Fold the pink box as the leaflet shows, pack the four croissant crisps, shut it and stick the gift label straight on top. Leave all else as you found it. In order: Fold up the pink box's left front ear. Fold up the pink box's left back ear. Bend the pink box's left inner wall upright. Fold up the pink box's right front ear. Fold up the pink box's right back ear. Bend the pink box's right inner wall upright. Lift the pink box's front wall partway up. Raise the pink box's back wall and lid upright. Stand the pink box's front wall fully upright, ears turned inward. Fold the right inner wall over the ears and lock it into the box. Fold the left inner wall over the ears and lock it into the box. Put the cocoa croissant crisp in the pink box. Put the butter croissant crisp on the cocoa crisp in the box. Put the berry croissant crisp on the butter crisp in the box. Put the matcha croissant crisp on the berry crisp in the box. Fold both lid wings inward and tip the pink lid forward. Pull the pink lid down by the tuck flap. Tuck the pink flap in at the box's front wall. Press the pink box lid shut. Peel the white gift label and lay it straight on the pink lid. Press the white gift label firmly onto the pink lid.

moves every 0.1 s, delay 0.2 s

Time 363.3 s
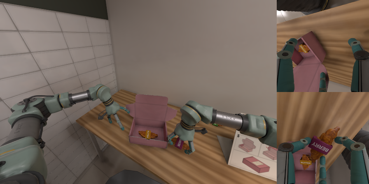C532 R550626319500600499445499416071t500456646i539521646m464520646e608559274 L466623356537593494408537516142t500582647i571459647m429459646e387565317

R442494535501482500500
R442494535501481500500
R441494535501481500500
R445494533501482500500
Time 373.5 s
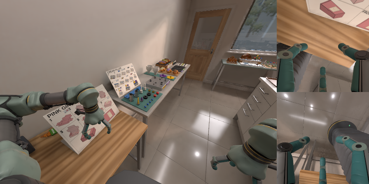C532 R586616282500600500421500439080t500452646i542524646m458524646e635554231 L442610328500600500468500595094t500555647i547473647m453472647e375555306

hold
hold
hold
hold
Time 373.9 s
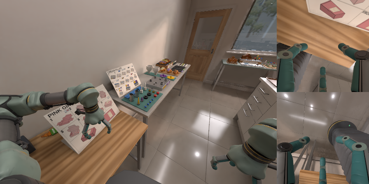C532 R587616282500600500421500439080t500452646i542524646m458524646e635554231 L442610328500600500468500595094t500555647i547473647m453472647e375555306

L491496495500508500500
L482492491500516500500
L473489486500522500500
L469487484500524500500
L466487483499524500500
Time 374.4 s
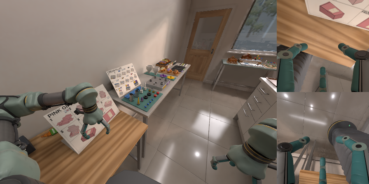C532 R586616282500600500421500439080t500452646i542524646m458524646e635554231 L440610327500600499475500597094t500555647i547473647m453472647e373555303

L465487483499524500500
L463487484499524500500
L461487484499524500500
L459486484500524501500
